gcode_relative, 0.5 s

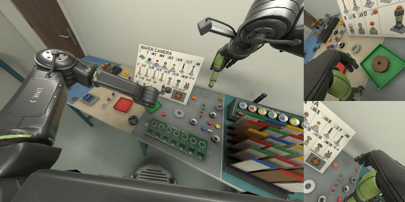R 451 -197 306, 0 0 -100, 94 -33 0, 96, tips 15 -12 123, 21 106 124, 4 106 125, -13 107 122, -28 104 102. L 457 88 67, 1 2 -100, -85 -52 -2, 41, tips 15 -19 124, 24 -75 125, 6 -75 125, -10 -40 66, -21 -39 59. Base. Head 6 50. Camera 100 7 547, 63 6 -77, 10 -99 0

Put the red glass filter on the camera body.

T1 G91 G1 X-0.1 Y-0.8 Z-0.1 A0.1 B0.0 C0.0 S96.0
T2 G91 G1 X-11.4 Y-111.4 Z-6.0 A0.0 B-0.3 C-10.7 S42.1
